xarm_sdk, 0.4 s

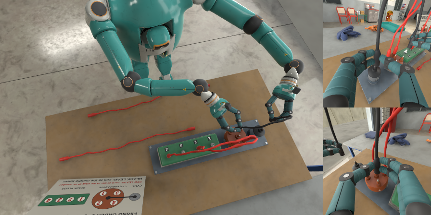R 670 179 206, 83 46 -31, 48 -88 -3, 8, tips 0 -13 144, 12 13 147, -12 11 146. L 685 354 205, 71 -64 -29, -65 -76 6, 8, tips 0 13 144, 12 -13 147, -12 -12 146. Base. Camera 738 -191 951, -32 12 -94, 33 94 1
right.set_servo_cartesian([670.4, 179.2, 206.1, -175.1, -71.7, 24.0])
right.set_gripper_position(54)
right.move_thumb(0.0, -13.1, 144.0)
right.move_index(11.5, 12.7, 146.6)
right.move_middle(-11.5, 11.4, 145.8)
left.set_servo_cartesian([685.5, 354.3, 205.4, 168.8, -72.6, -30.2])
left.set_gripper_position(54)
left.move_thumb(0.0, 12.7, 144.1)
left.move_index(11.5, -12.9, 146.7)
left.move_middle(-11.5, -11.8, 145.7)
base.move(0.0, 0.0, 0.0)

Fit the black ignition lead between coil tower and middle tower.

right.set_servo_cartesian([694.2, 203.7, 182.5, -178.6, -78.7, 26.1])
right.set_gripper_position(0)
right.move_thumb(0.0, 22.6, 120.2)
right.move_index(11.5, -19.8, 128.2)
right.move_middle(-11.5, -17.0, 129.5)
left.set_servo_cartesian([704.9, 336.7, 183.7, 165.9, -79.1, -25.1])
left.set_gripper_position(0)
left.move_thumb(0.0, -23.4, 119.4)
left.move_index(11.5, 19.7, 127.7)
left.move_middle(-11.5, 16.6, 129.3)
base.move(-0.1, -0.1, 0.0)
